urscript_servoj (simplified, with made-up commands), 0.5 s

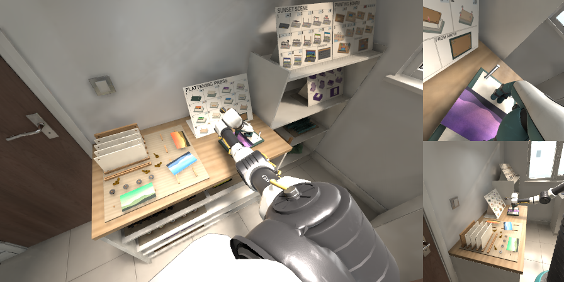R joints 33 30 45 -12 -76 85, 451 -620 40, 0 0 -100, -15 -99 0, 77, tips 15 1 124, 24 92 126, 6 94 125, -10 41 66, -21 39 60. Torso joints 424. Base. Head -40 46. Camera 56 -57 707, 53 -44 -73, -64 -77 0
servoj([0.5728, 0.5191, 0.7803, -0.2168, -1.3272, 1.4814])
rq_move(51)
set_thumb([0.015, 0.001, 0.124])
set_index([0.024, 0.092, 0.126])
set_middle([0.006, 0.094, 0.125])
set_ring([-0.010, 0.041, 0.066])
set_little([-0.021, 0.039, 0.060])
set_torso([0.424])
set_base([0.000, 0.000, 0.0000])
set_head([-0.6977, 0.8042])

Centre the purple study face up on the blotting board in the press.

servoj([0.5428, 0.5766, 1.0108, -0.1526, -1.5240, 1.4192])
rq_move(52)
set_thumb([0.015, 0.002, 0.124])
set_index([0.024, 0.092, 0.125])
set_middle([0.006, 0.092, 0.125])
set_base([0.000, 0.000, -0.0002])
